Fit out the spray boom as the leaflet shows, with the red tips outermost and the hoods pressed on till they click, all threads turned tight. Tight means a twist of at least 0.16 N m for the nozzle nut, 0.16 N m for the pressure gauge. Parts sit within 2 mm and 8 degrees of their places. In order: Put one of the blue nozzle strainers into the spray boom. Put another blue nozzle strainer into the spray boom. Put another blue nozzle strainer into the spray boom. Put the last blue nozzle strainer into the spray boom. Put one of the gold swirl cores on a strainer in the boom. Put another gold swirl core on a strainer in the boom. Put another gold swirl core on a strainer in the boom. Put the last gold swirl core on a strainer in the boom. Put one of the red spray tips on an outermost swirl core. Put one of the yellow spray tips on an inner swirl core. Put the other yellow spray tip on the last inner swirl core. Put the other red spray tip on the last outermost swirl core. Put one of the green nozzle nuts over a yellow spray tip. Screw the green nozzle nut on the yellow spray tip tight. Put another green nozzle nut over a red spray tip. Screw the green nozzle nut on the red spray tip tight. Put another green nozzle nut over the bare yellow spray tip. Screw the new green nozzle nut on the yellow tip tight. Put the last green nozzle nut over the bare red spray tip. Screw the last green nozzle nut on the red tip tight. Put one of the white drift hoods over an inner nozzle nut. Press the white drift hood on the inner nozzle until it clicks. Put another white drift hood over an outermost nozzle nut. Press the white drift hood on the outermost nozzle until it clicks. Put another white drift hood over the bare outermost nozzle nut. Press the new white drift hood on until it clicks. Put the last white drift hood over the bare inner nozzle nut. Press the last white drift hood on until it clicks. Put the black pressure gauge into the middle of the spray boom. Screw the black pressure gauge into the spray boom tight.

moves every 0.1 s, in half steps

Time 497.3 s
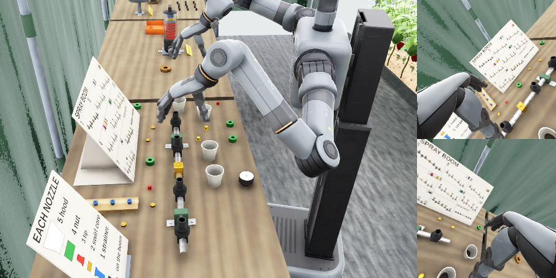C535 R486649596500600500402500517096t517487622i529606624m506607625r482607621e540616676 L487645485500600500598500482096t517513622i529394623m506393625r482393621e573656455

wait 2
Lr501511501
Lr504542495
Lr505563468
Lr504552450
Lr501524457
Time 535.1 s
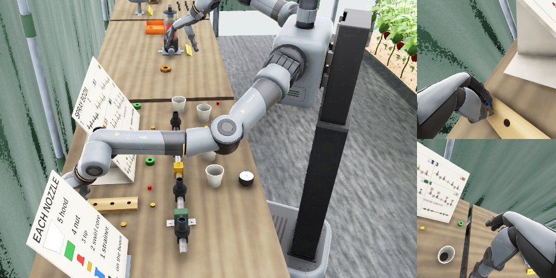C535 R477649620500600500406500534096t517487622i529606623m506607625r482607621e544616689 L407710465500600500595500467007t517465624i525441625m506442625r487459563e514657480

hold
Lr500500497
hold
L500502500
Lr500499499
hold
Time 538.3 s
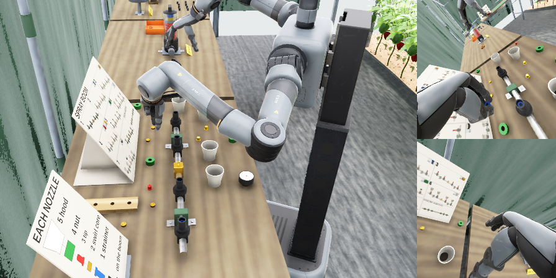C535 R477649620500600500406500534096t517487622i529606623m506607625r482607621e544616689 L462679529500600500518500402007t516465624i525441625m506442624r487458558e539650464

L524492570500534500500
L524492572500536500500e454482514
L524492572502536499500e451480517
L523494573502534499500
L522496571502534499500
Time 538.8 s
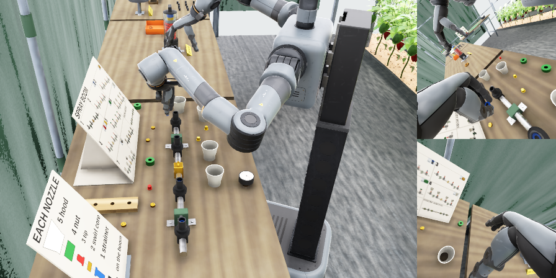C535 R477649620500600500406500534096t517487622i529606623m506607625r482607621e544616689 L469677549501600500485500401007t516465624i525441625m506442624r487458558e526646468

L524498570503536501500
L524504570503534501500
L519514557500526500500
L514520540500520500500
L506516519
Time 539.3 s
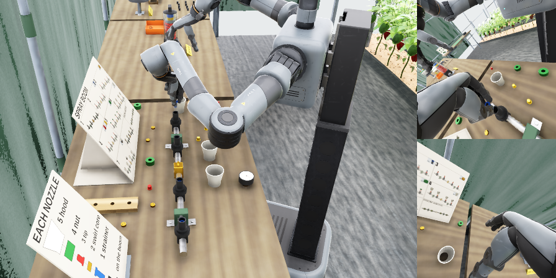C535 R477649620500600500406500534096t517487622i529606623m506607625r482607621e544616689 L474679566500600500458500409007t516465624i525441625m506442624r487458558e514650477

L501510504
hold
hold
hold
hold
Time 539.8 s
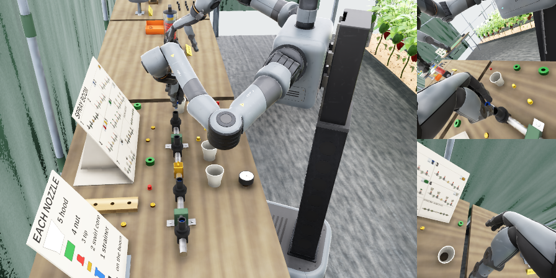C535 R477649620500600500406500534096t517487622i529606623m506607625r482607621e544616689 L475680566500600501457501410007t516465624i525441625m506442624r487458558e514651477

hold
hold
L498518501
L497534503
L497532503
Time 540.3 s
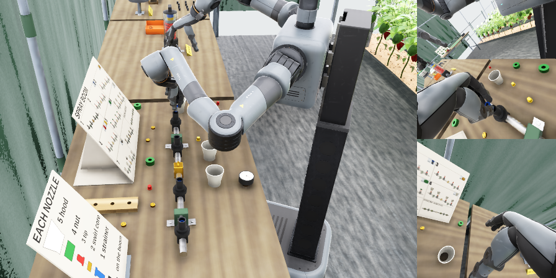C535 R477649620500600500406500534096t517487622i529606623m506607625r482607621e544616689 L474685566500600501457501410007t516465624i525441625m506442624r487458558e514653478

L498524501
L500520500
L502518499t500495499m500502499
L502512499t500498500i500501500m500501500
Lt500501500i500499500m500499501
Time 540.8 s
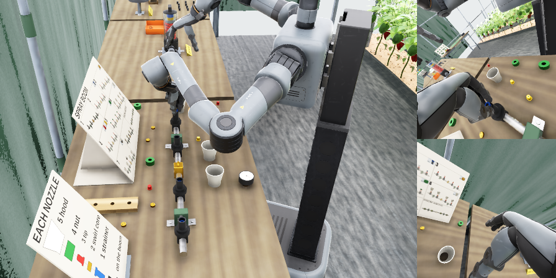C535 R477649620500600500406500534096t517487622i529606623m506607625r482607621e544616689 L474689567500600501457501410008t516466624i525441625m506443624r487458558e515654478

Li500498500m500498501
Lt500501499i500497500m500496501
Lt500501499i500497500m500495501
Lt500505500i501494500m500492502r500501501
Lt500506500m500490502r500501504
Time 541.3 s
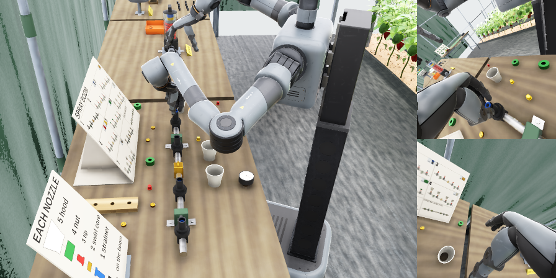C535 R477649620500600500406500534096t517487622i529606623m506607625r482607621e544616689 L474689566500600501457501410015t516470624i525436625m506441623r487458559e515654478

Lt500504500i500497500m500489503r500501505
Lt500501500m500489503r500501505
Lm500496501r500501504
Lm500502500r500501503
Lm500504499
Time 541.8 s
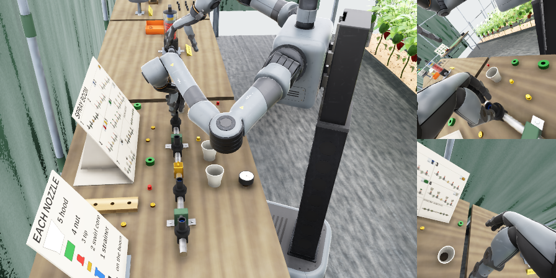C535 R477649620500600500406500534096t517487622i529606623m506607625r482607621e544616689 L474690566500600501457501410023t516472624i525434625m506432625r487460566e515655478

Lr500500501
Lr500500501
L500498500
L500488500
L500474500
L500454500
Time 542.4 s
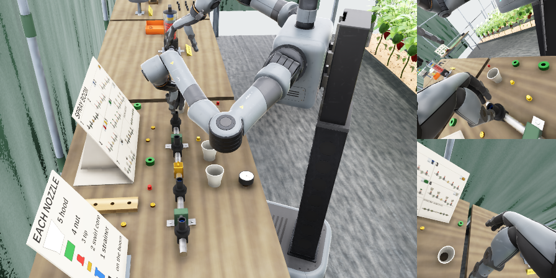C535 R477649620500600500406500534096t517487622i529606623m506607625r482607621e544616689 L474687566500600501457501410022t516472624i525434625m506434624r487460567e515654478

L500438500
L500442500
L500456500
L501476502
L500492500
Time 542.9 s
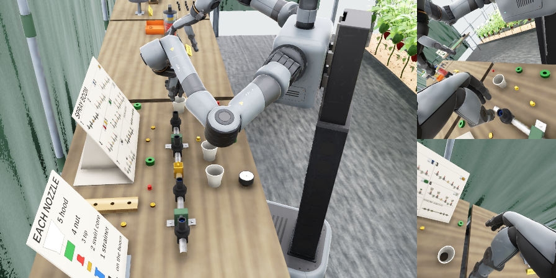C535 R477649620500600500406500534096t517487622i529606623m506607625r482607621e544616689 L474674566500600501457501410022t516472624i525434625m506434624r487460567e512650478

hold
hold
Lt500501500i500498500m500501500
Lt500509501i501489502m500507496
Lt500524502i502475502m500520477
Lt500534499i503467499m500522460
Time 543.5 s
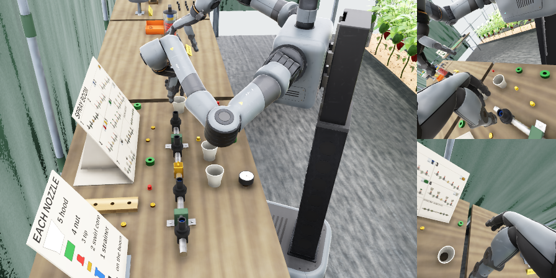C535 R477649620500600500406500534096t517487622i529606623m506607625r482607621e544616689 L474674566500600501457501410038t516487626i527416627m506450610r487460567e512650478

Lt501531497i503472497m500513462
Lt501520496m500501476
Lm500499489
Lt500503499m500500495
hold
hold
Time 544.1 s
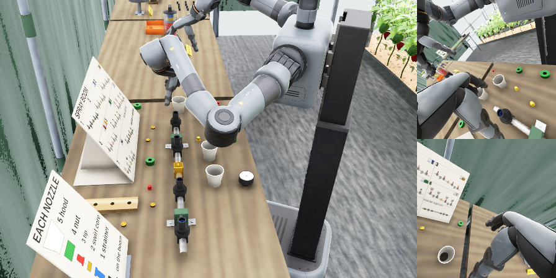C535 R477649620500600500406500534096t517487622i529606623m506607625r482607621e544616689 L474674566500600501457501410070t517513622i529396624m506457575r487460567e512650478

hold
hold
L491506505t500491502i500503501
L482514508t500486502i499508501
L478520510t500484498i499511501
L478522510t500488494i499510499
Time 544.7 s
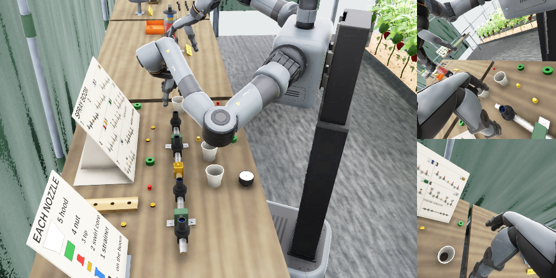C535 R477649620500600500406500534096t517487622i529606623m506607625r482607621e544616689 L470677568500600501457501410049t517497623i528407627m506457575r487460567e510651481

L480524509500502500500t500489488
L481524506t500488486i500506493
L482522508t500489490i499510487
L482522508t500490495i499511485
L482524508t500492499i499510490
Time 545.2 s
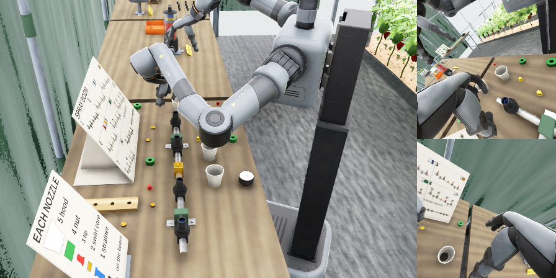C535 R477649620500600500406500534096t517487622i529606623m506607625r482607621e544616689 L465684570501600501456501410025t517480608i527422611m506457575r487460567e508655485

L482526508i499510496
L482524508t500497500i499510499
L482524508i500505500
L482524508i500504500
L484524508e493504511
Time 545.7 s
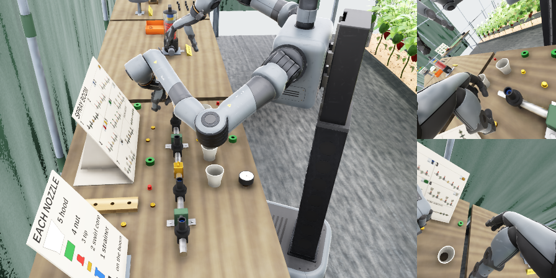C535 R477649620500600500406500534096t517487622i529606623m506607625r482607621e544616689 L460691573501600501456501410015t517476608i526433609m506457575r487460567e505658489

L481524506t500498500i500502500e491502511
L482524508t500501499
L484526508t500498499i500504499m500500498r500500498
L484526508t500500499i500501500m500500499r500499500
L484524508t500498500i500502499m500500499r500500499
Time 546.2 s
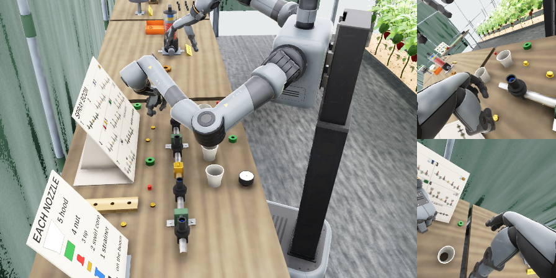C535 R477649620500600500406500534096t517487622i529606623m506607625r482607621e544616689 L455698575501600501456501410012t518474607i526436609m506456574r487460566e503660492

L485524507i500498500m500500501r500500501
L485526505
L485528507
L485528507
L487528505
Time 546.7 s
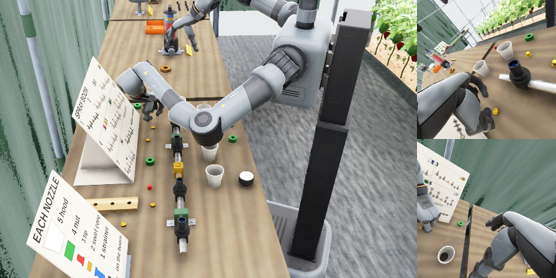C535 R477649620500600500406500534096t517487622i529606623m506607625r482607621e544616689 L451705577501600501456501410012t518473607i526434609m506457575r487460567e502663497

L491526503
L493524504
L497518503
L498510501
hold
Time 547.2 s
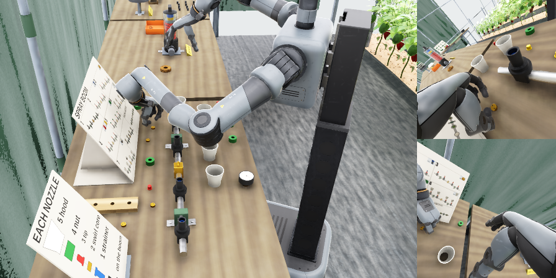C535 R477649620500600500406500534096t517487622i529606623m506607625r482607621e544616689 L449710577501600501456501410012t518473607i526434609m506457575r487460567e501665499

hold
hold
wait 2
L502520499
L504538499
L504536499
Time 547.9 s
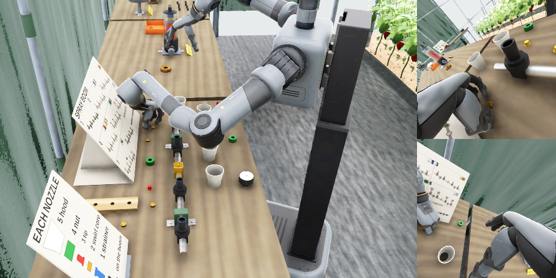C535 R477649620500600500406500534096t517487622i529606623m506607625r482607621e544616689 L450715577501600501456501410012t518473607i526434609m506457575r487460567e502666499

L500522500
hold
hold
L502500499t500498500i500502500
Lt500495500i500504500
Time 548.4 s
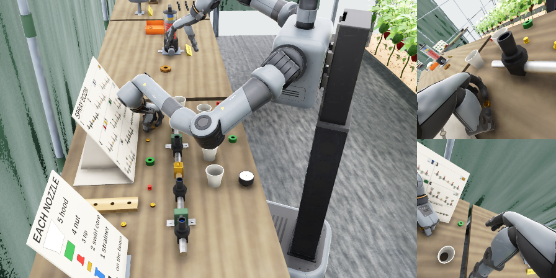C535 R477649620500600500406500534096t517487622i529606623m506607625r482607621e544616689 L450717577500600501456501410010t518472607i526435609m506457575r487460567e503667499

L500500500i500504500
Li500504500
Li500504500
Li500504500
Lt500498500i500504500
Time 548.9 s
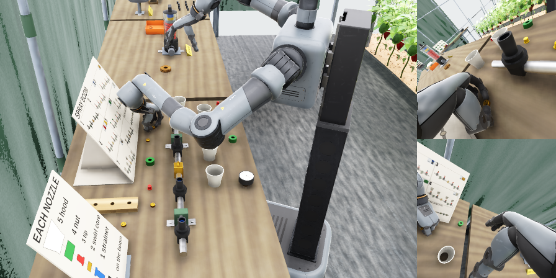C535 R477649620500600500406500534096t517487622i529606623m506607625r482607621e544616689 L450717577500600501456501410004t518469607i525441609m506457575r487460567e503667499

Lt500501500i500501500m500500499
Lt500499499i500502499m500500497r500500497
Li500502498
Lt501496498i500504498m500500497r500500497
Lm500500497r500500497
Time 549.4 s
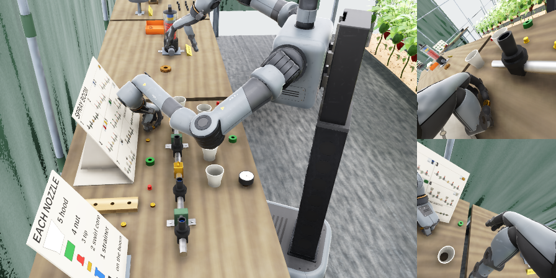C535 R477649620500600500406500534096t517487622i529606623m506607625r482607621e544616689 L450717577500600501456501410003t518468607i525442608m506456572r487460563e503667499

Li500503499m500500497r500500497
Lt500496499m500500497r500500497
Lm500500497r500500497
L500498500m500500497r500499498
L500488500
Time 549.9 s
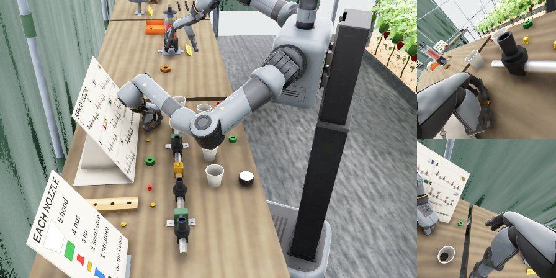C535 R477649620500600500406500534096t517487622i529606623m506607625r482607621e544616689 L450717577501600501456501410002t517468607i525442609m506456567r487459559e503667499

L502476499
L506458498m500499499r500499499
L513440495500502500500
L527428491500506500500
L539424485500508500500
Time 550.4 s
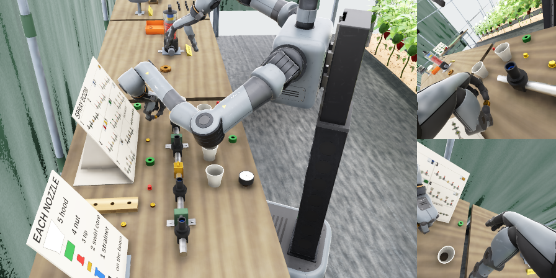C535 R477649620500600500406500534096t517487622i529606623m506607625r482607621e544616689 L454702576500600501454501411003t517468607i525442609m506455566r487458558e503663495

L550426481499510498500
L558430478499510498500e516466459
L563440474499510498500
L565452474501512497500
L552476480501510497500
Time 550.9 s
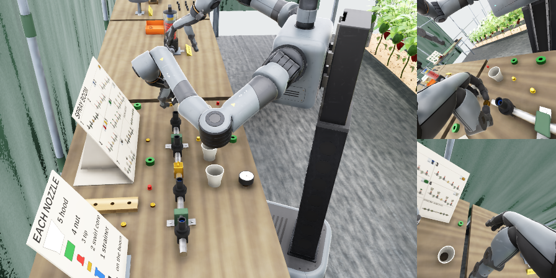C535 R477649620500600499406500534096t517487622i529606623m506607625r482607621e544616689 L470686569500600501445501416003t517468607i525442609m506455566r487458558e508655484

L533500487499506498500
L515510495
L504508499
hold
L500502500
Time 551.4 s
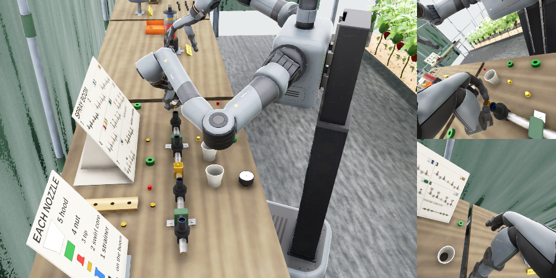C535 R477649620500600500406500534096t517487622i529606623m506607625r482607621e544616689 L473688568501600501444501417003t517468607i525442609m506455566r487458558e510655482

hold
hold
hold
L503516501
L503528501t502497499i500504498
L500526500
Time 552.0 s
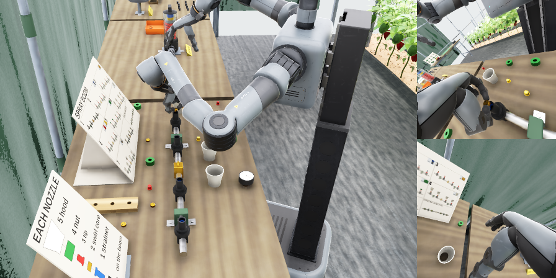C535 R477649620500600500406500534096t517487622i529606623m506607625r482607621e544616689 L473692568501600501444501417003t517468607i525442609m506455566r487458558e511656482

L499516498
hold
Lt501498500i500503499
Lt500499500i500501500
Lt500501500i500499500
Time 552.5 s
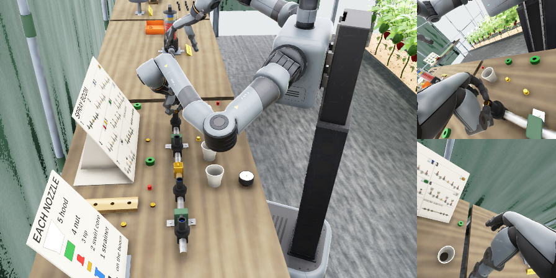C535 R477649620500600500406500534096t517487622i529606623m506607625r482607621e544616689 L473693568501600501444501417003t518468607i525442609m506455566r487458558e511657482

Lt500502500i500498500
Lt500502500i500498500
Lt500503500i500498500
Li500498500
Li500498500
Lt500503500i500495500
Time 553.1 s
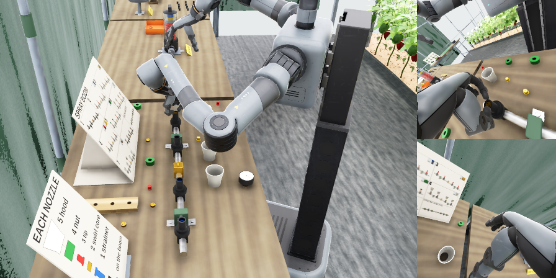C535 R477649620500600500406500534096t517487622i529606623m506607625r482607621e544616689 L473693568501600501444501417008t517472607i525439608m506455566r487458558e511657482

L501490502t500501500m500501504r500501504
L501478502t500501501m500501507r500502506
L500472500m500501507r500502506
L500472500m500500505r500501505
L500482500r500500503
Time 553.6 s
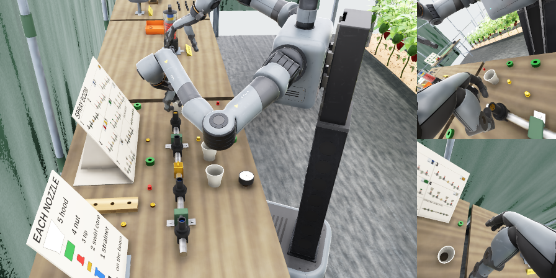C535 R477649620500600500406500534096t517487622i529606623m506607625r482607621e544616689 L473688568501600501444501417011t517473608i526435608m506457573r487460565e510655482

hold
Lm500500501
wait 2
L485492492500496500500
L464490482500490500500
L442508473501482502500
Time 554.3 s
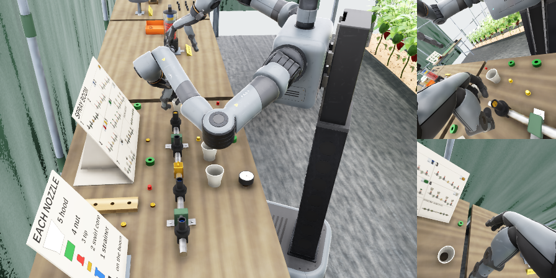C535 R477649620500600500406500534096t517487622i529606623m506607625r482607621e544616689 L469686566501600501447501415011t517473608i526435608m506457575r487460566e510654482

L430532467501478502500
L427550466500478500500
L432560468500480500500
L442568471500482500500
L452572478501486502500
